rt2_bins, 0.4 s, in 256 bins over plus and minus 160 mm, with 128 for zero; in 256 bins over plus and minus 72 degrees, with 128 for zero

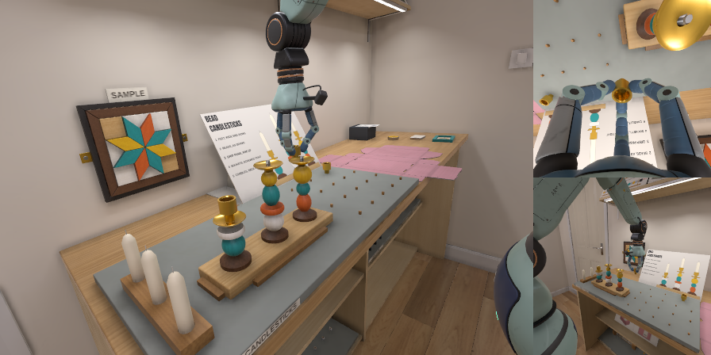R 480 -73 975, 0 0 -100, 64 77 0, 23, tips 0 -20 146, 17 10 146, -17 9 146. Base. Camera 87 421 1109, 68 -67 -31, -72 -69 -9

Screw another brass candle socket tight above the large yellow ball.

0 108 147 145 128 127 208 240 128 128 128 128 128 128 128 128 128 128 128 128
